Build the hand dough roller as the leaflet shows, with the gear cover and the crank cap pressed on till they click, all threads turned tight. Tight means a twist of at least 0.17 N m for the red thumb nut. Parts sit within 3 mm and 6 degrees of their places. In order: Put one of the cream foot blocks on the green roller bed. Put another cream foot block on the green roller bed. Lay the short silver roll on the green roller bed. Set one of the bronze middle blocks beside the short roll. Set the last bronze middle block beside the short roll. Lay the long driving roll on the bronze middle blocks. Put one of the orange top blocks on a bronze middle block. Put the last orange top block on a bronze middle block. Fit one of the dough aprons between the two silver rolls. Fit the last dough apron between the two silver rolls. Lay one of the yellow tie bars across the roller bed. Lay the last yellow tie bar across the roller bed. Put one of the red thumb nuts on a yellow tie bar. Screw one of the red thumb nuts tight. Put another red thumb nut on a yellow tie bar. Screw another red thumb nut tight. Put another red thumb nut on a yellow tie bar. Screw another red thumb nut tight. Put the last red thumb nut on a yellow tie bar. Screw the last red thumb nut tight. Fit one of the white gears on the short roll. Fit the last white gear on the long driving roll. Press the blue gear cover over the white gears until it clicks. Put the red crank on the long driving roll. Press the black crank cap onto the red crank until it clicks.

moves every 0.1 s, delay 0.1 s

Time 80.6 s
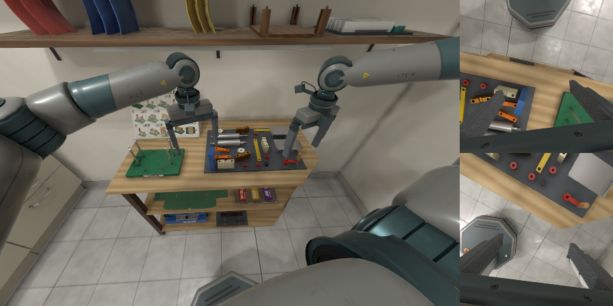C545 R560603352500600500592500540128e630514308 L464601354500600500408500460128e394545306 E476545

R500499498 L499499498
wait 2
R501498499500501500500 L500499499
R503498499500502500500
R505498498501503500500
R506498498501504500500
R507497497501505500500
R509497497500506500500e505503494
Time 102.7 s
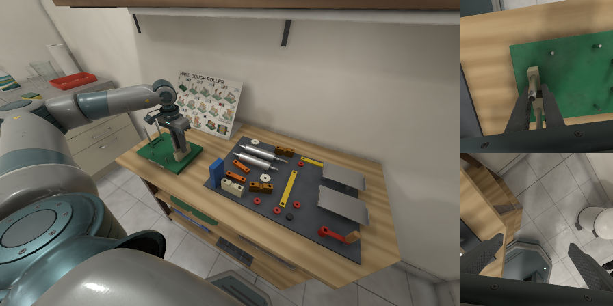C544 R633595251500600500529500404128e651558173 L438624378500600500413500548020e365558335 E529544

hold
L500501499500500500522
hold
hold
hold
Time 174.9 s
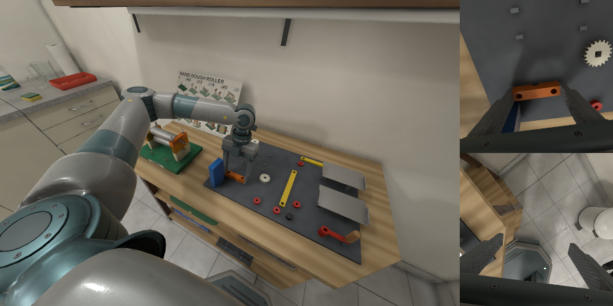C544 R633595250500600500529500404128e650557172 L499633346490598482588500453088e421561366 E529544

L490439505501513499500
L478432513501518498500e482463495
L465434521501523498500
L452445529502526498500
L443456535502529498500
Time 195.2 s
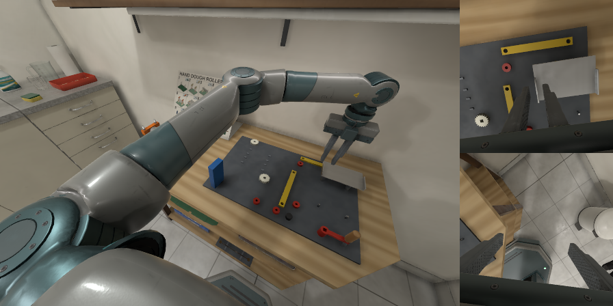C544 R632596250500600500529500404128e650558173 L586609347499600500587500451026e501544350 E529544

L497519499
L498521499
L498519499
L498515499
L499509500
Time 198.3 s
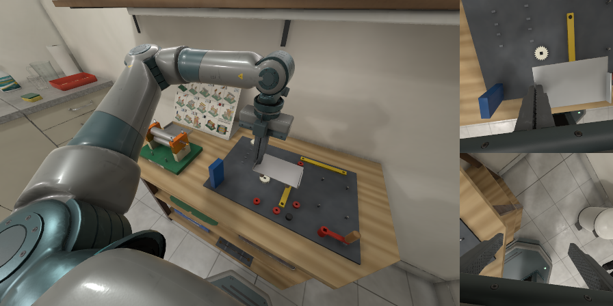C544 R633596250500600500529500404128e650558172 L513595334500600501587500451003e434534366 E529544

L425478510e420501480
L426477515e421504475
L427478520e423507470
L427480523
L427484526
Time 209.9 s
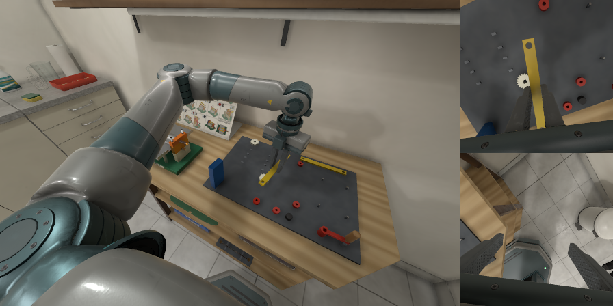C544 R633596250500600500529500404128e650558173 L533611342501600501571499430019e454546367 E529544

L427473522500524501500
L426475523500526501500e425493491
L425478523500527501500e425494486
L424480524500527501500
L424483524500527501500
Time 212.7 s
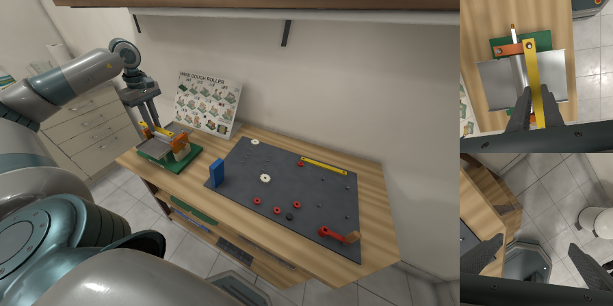C544 R633595251500600500529500404128e651558173 L416596382500600500451500413019e357552325 E529544

L501503499
L501507500
L500510500
L500511499
L499511499
L499511498
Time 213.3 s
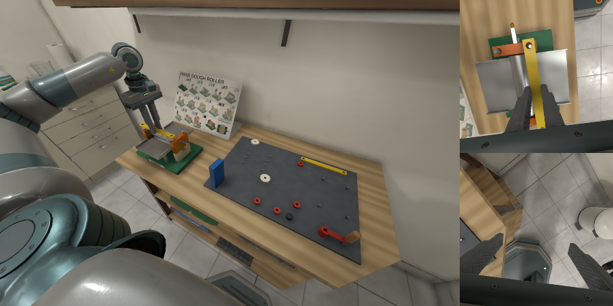C544 R633595251500600500529500404128e651558173 L416599382500600500451500413019e357553325 E529544

L499510499
L500510499
hold
hold
hold
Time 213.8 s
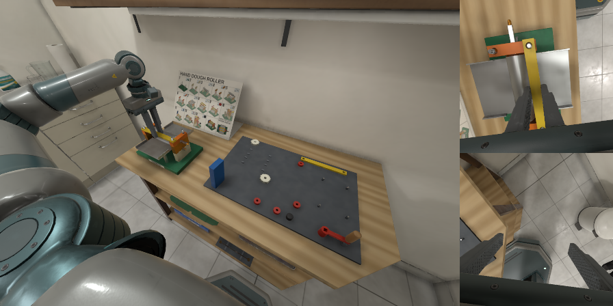C544 R633595251500600500529500404128e651558173 L416604382500600500451500413019e356554324 E529544

L500501499500501500513
hold
hold
hold
L500492499
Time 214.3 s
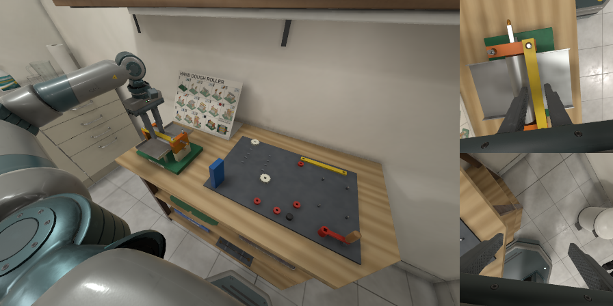C544 R633596251500600500529500404128e651558173 L416605382500600500451500413032e356554324 E529544

L501482499
L508474499
L519473498
L537479496
L555489495
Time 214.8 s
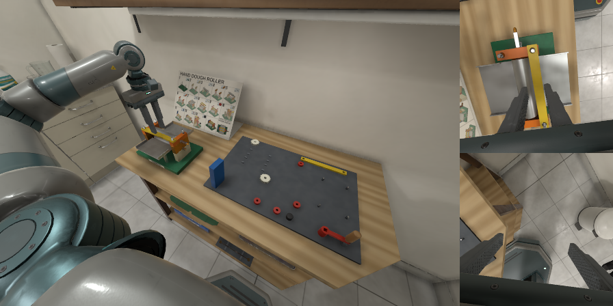C544 R633595251500600500529500404128e651558173 L420597382500600500451500413032e358553326 E529544

L568496494e535491538
L574500493e543489542
L576500492e546488541
L576500492
L576501492
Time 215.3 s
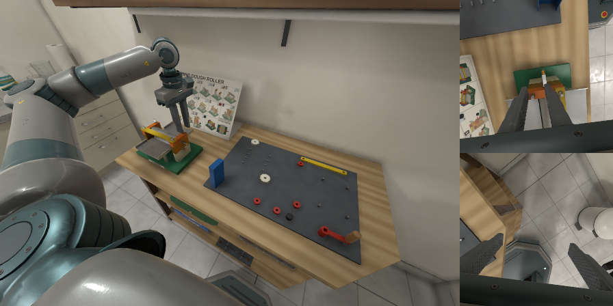C544 R633596250500600500529500404128e651558173 L450595379499600500451499413032e373549342 E529544

L577501493
L577503493
L577505493
L576507493e567497528
L576509493e568498524
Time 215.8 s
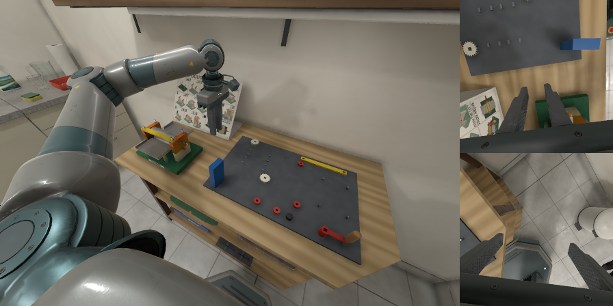C544 R633595250500600500529500404128e651558173 L483597376499600500451499413032e399546358 E529544

L575510493e569499520
L575512493e570501516
L574514493
L574516493
L574518494
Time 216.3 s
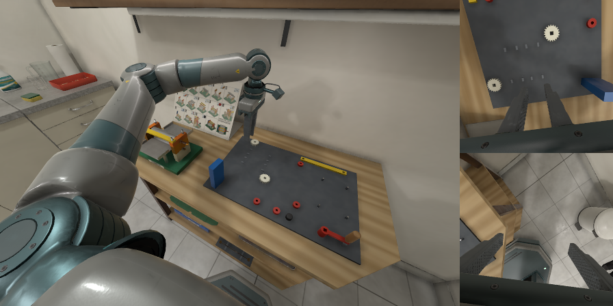C544 R633596250500600500529500404128e650558173 L516602373499600499451499413032e429545367 E529544

L573519494
L572521494
L572522494
L572524494
L571524495
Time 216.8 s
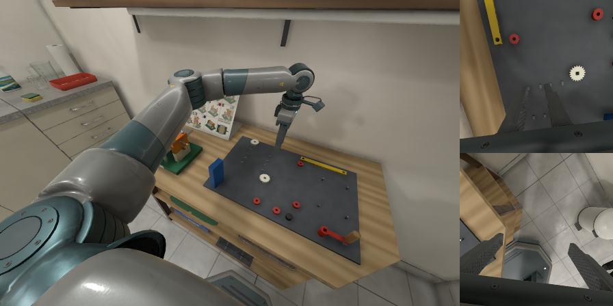C544 R633596250500600500529500404128e650558173 L548611370499600499451498413032e461550366 E529544

L571524495
L571524495
L570524495
L566523496
L555520496
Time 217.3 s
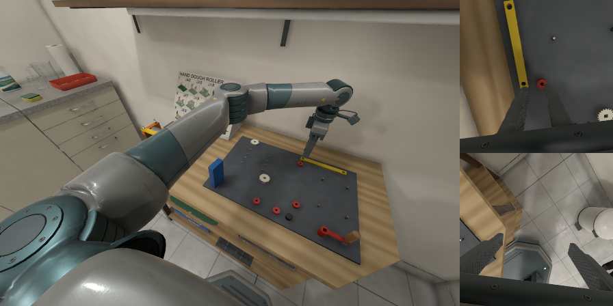C544 R633596250500600500529500404128e650558173 L580622368499600499451498413032e493555355 E529544

L540513498
L523507499
L510503501
hold
hold
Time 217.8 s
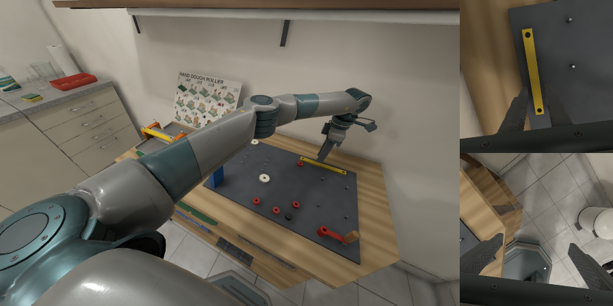C544 R632596250500600500529500404128e650558173 L594627367499600499451499413032e513558342 E529544

hold
hold
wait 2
L497498500
hold
hold
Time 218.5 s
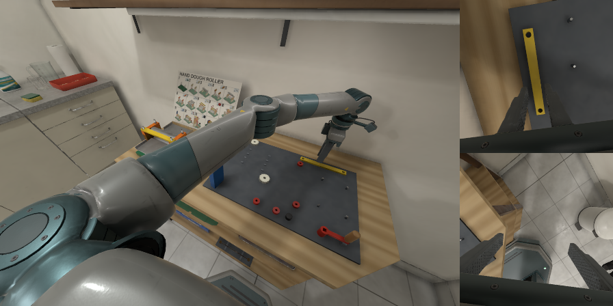C544 R632596250500600500529500404128e650558173 L594627367500600500451500413032e513558342 E529544

hold
L505504495500501499510
L511510492
L514516490
L511517493
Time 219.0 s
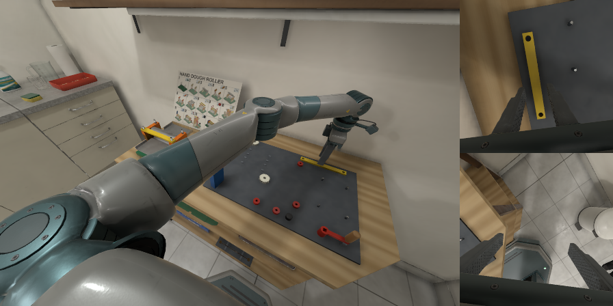C544 R632596250500600500529500404128e650558173 L597630366500600500450500413042e514559341 E529544

L505516496
L500515498
L498510499
hold
hold
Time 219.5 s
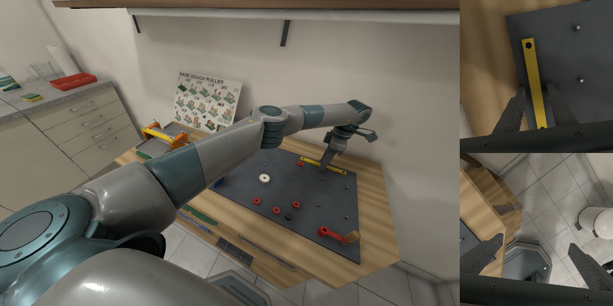C544 R632596250500600500529500404128e650558173 L599636364500600500450500413042e518563337 E529544

hold
L498499499500500500460
L498499500500500500460
L498499499500500500467
hold
L498497499
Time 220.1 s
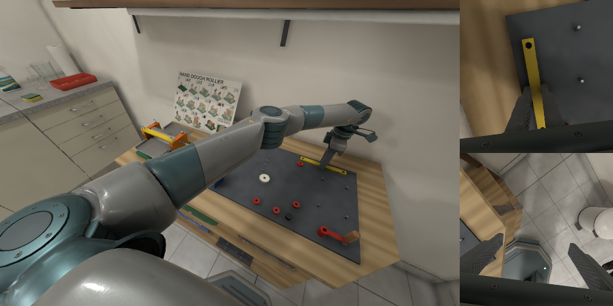C544 R632596250500600500529500404128e650558173 L599637364500600500450500413019e518563336 E529544

L497487500
L495477500
L484468502
L469467503
L451468508
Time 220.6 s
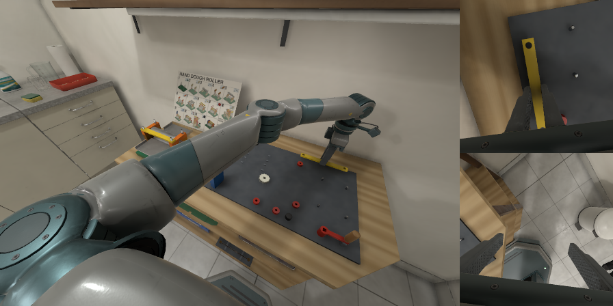C544 R632596250500600500529500404128e649558173 L596629365500600500450500413019e515560339 E529544

L437471510
L429473511
L427474511
L427474511
L427474511
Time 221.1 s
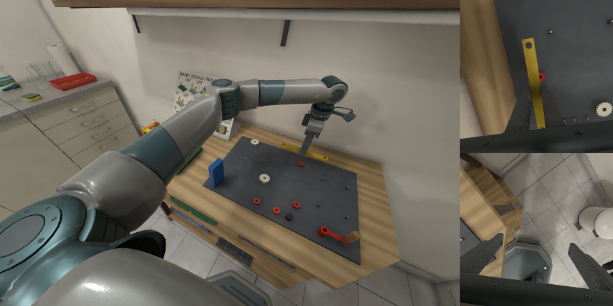C544 R632596250500600500529500404128e650558173 L570617370501600501450501413019e487553358 E529544

L426474511
L426475512499499501500
L425477512
L425479512
L425481512e433492503
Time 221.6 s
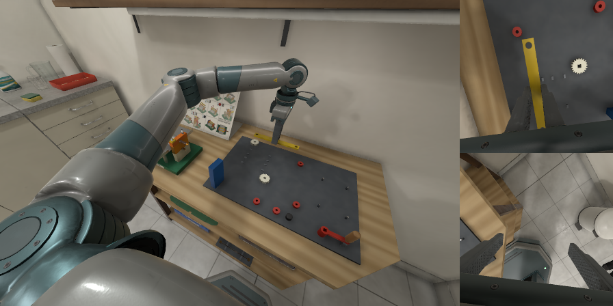C544 R633596250500600500529500404128e650558172 L539607375501600501451501413019e457549367 E529544

L425482512e434492499
L424483512e433493495
L424485512e432495491
L423487513
L424489513
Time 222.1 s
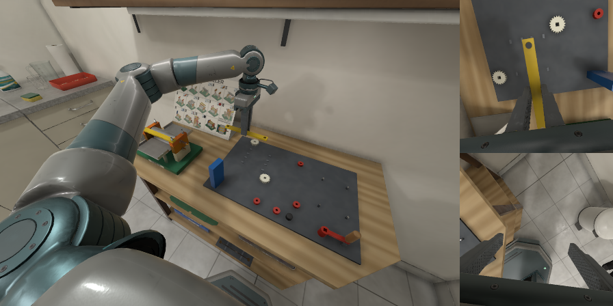C544 R633596250500600500529500404128e650558172 L507600381501600500451501413019e426545366 E529544

L424491513
L424493512
L424494512
L424495512
L423496512
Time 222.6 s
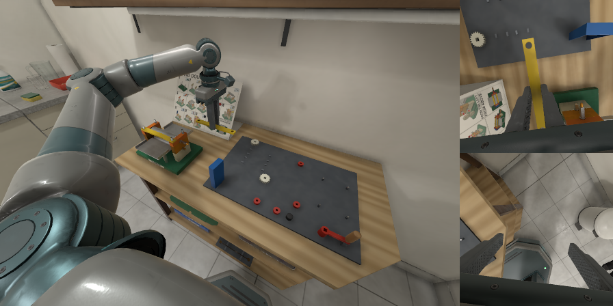C544 R633595250500600500529500404128e650558172 L474597387501600500451500413019e398546358 E529544

L424498512e451503470
L424499512
L425498512
L428498512
L434498511
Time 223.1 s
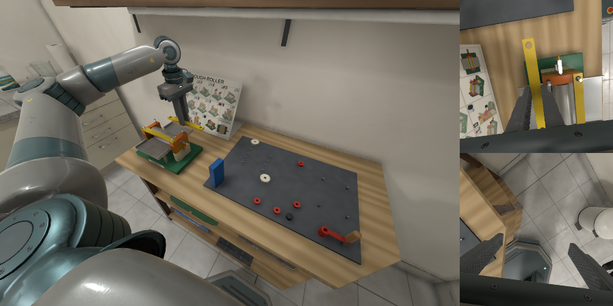C544 R633595250500600500529500404128e651558173 L441596392501600500451500413019e376549345 E529544

L448499508
L464499505
L481499502
hold
hold
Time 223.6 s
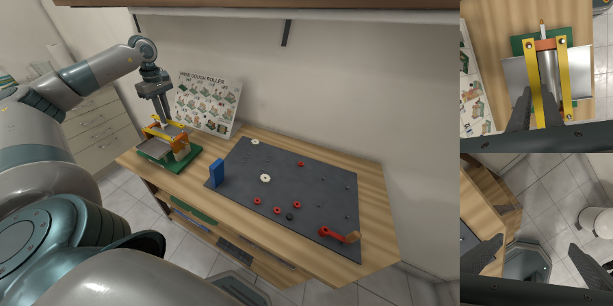C544 R633595250500600500529500404128e651558173 L423596396500600500451500413019e367551336 E529544

hold
hold
hold
L501498499
L502499499
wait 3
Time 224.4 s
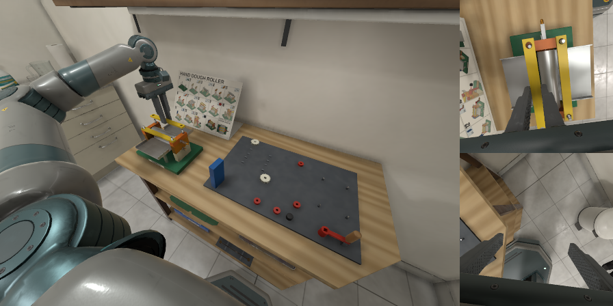C544 R633595250500600500529500404128e651558173 L424596396500600500451500413019e367551336 E529544

L499502499
L499506499501499501500
L499510499
L499511499
L499511499
L500511499
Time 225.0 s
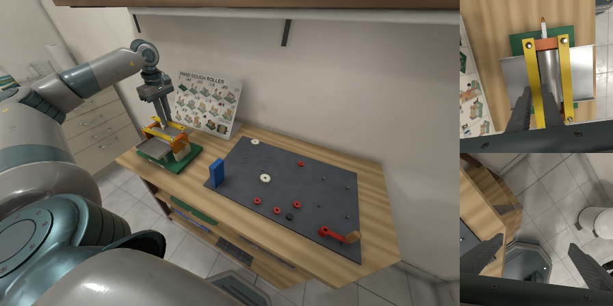C544 R633595250500600500529500404128e651558173 L424599396499600501451500413019e366551336 E529544

L500511499
L500510499
L500506499
hold
hold
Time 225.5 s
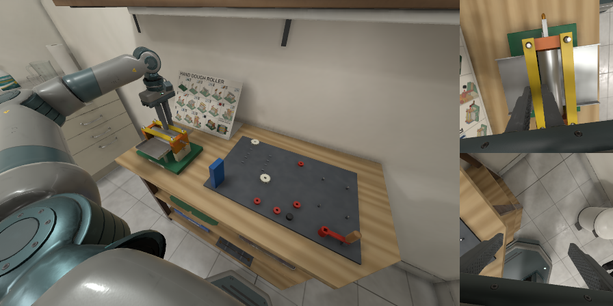C544 R633595250500600500529500404128e651558173 L424604396499600500451500413019e366552335 E529544

hold
L500500499500500501513
hold
hold
hold
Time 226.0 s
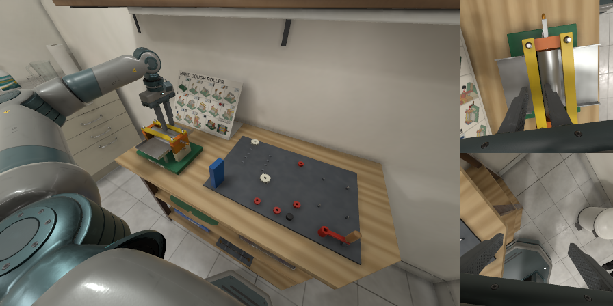C544 R633595250500600500529500404128e651558173 L424604396499600500451500413032e366553336 E529544

L500493498
L501482498
L507474494
L517474486500499500500
L532481475500497500500e509491508
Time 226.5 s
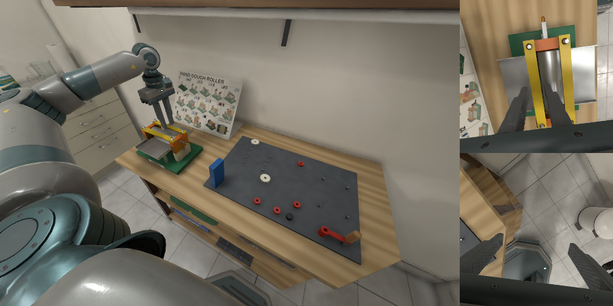C544 R633595250500600500529500404128e651558173 L424600395499600500451500413032e367552336 E529544

L546488464500496500500
L556492456500494500500
L561495452500493499500
L562496452500492499500
L563498451499492499500
